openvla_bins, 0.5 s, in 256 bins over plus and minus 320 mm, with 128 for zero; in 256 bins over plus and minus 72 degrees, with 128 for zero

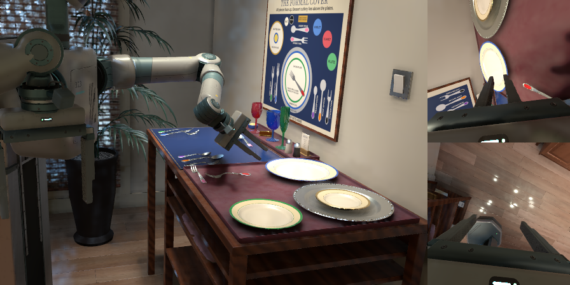R -288 104 775, -4 97 26, -83 11 -55, 128. L 163 35 1562, 71 53 46, -59 81 -2, 28. Base. Camera 532, 4 -97 -26

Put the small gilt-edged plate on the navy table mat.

128 128 128 128 128 128 255 156 143 78 130 154 120 56 128 128 128
